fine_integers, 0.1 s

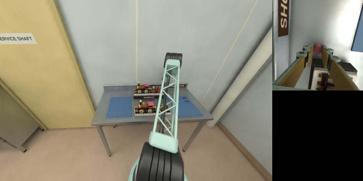R 335 -995 937, 0 0 -100, -63 78 0, 28. Base. Camera 31 138 1691, 48 -67 -57, -81 -58 0
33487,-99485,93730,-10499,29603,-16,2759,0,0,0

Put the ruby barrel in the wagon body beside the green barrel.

33487,-99485,94330,-10495,29603,-25,2311,9,4,0
